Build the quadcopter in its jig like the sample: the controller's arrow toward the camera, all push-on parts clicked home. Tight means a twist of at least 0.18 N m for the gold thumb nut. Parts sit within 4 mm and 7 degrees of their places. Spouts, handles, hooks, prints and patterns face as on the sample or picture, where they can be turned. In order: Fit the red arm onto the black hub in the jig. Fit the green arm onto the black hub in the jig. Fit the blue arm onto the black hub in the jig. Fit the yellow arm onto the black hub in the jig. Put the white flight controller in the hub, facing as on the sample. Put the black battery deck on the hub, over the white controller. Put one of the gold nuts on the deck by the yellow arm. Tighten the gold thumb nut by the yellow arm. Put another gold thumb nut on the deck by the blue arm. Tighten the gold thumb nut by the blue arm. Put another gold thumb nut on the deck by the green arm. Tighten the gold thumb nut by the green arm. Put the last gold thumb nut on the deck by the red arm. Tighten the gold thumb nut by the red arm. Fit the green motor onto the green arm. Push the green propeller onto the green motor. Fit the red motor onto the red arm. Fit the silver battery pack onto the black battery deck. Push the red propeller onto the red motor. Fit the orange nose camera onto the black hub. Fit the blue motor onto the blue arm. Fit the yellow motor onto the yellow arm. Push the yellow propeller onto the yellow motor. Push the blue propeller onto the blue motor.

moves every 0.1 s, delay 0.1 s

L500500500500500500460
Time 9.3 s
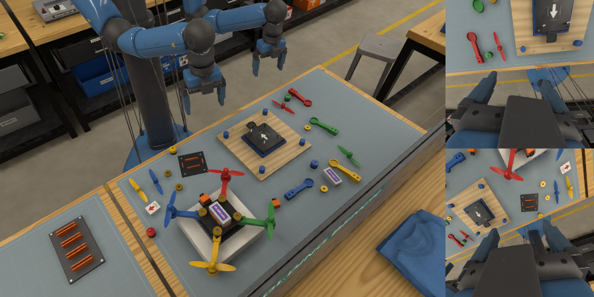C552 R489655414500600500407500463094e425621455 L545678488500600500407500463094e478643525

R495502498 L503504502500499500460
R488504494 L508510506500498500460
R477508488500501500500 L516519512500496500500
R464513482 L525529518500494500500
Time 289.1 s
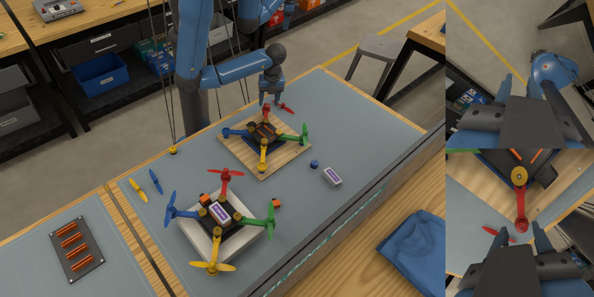C552 R552708477500600500400500499052e477666462 L583705616500600500480500402033e529667562

R537492467499493500500
R537498462500492500500
R534500458500492500500
R530500455499492500500
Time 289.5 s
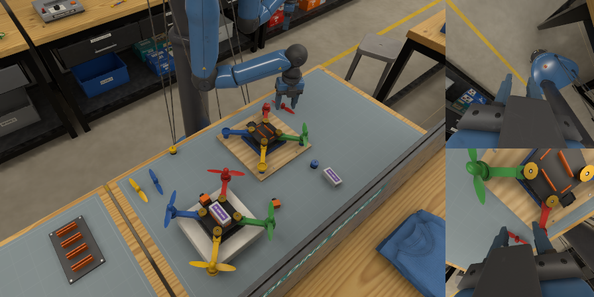C552 R568704462500600501401500488052e493668465 L583705617500600500480500402033e529667562

R526500453499492500500
R523500451499492499500
R521501450499492499500
R520501450499492500500
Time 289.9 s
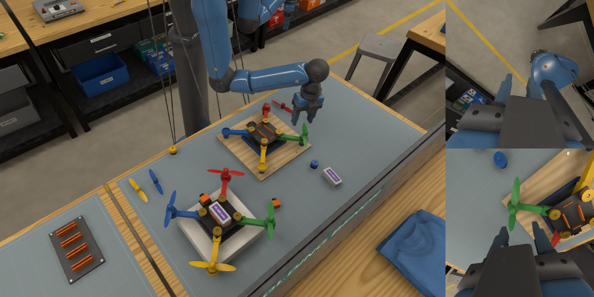C552 R579704441500600500403500476052e507666461 L583705617500600500480500402033e529667562

R521500451500492500500
R523500452500492500500
R525501452499492500500
R527503454499492500500
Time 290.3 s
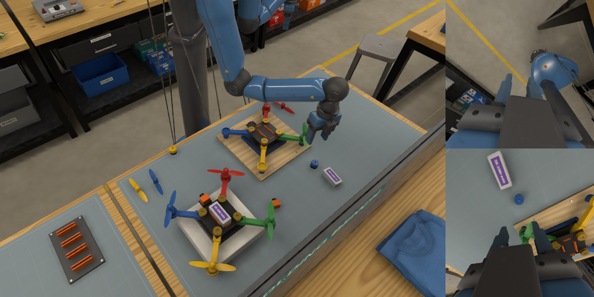C552 R589704419500600501407500464052e521662451 L583705616500600500480500402033e529667562

R526507457499493499500
R522519465499494499500
R517529476499495500500
R509529487
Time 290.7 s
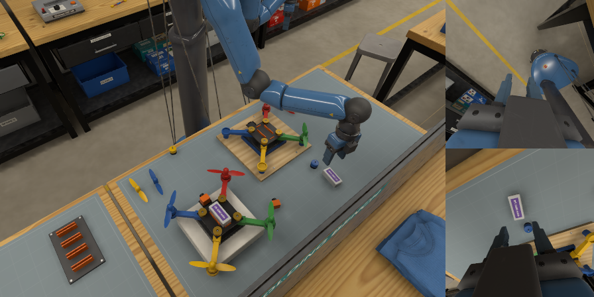C552 R600710402500600500411500455052e533655442 L583705616500600500480500402033e529667562

R504523496
R501513500
R500504501
hold
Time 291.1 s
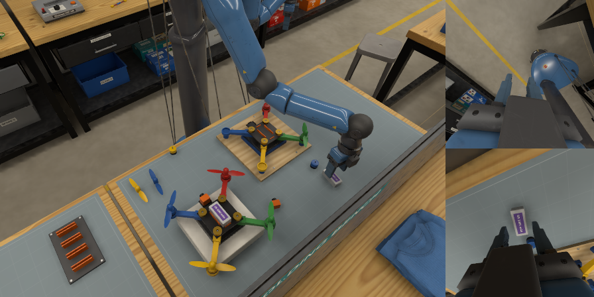C552 R602718399500600500412500453052e534654441 L583705616500600500480500402033e529667562

hold
R500508500
R500516500
R500518499
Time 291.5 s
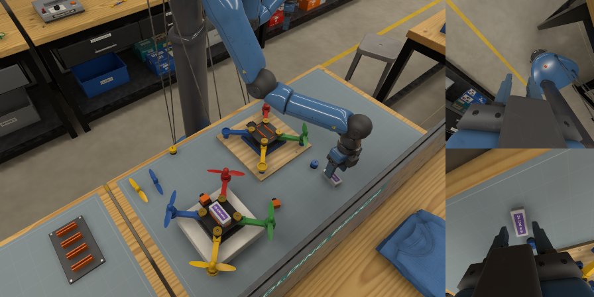C552 R602721399500600500411500453052e534654441 L583705616500600500480500402033e529667562

R500516499
R500509500
hold
hold
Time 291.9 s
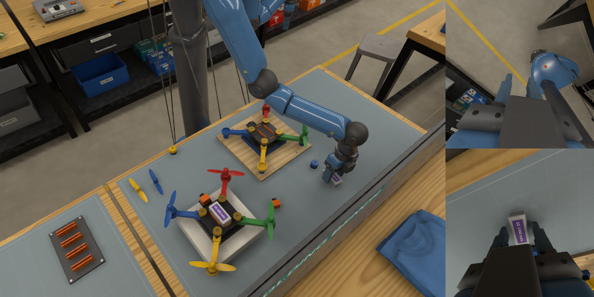C552 R602726399500600500411500453052e535654440 L583705616500600500480500402033e529667562

R499500500501499500460
R499500500501499500460
R500500500500500499460
R500500500500500500460
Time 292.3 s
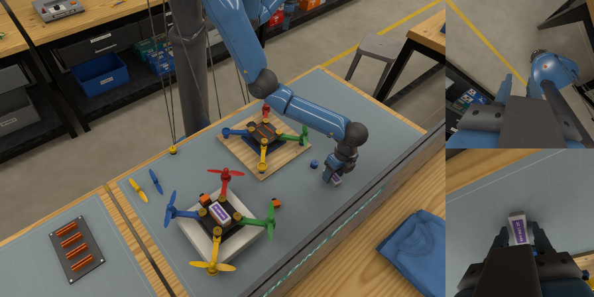C552 R602726399500600500412500453036e534654440 L583705616500600500480500402033e529667562

R500500500500500500464
hold
R500498500
R500490500
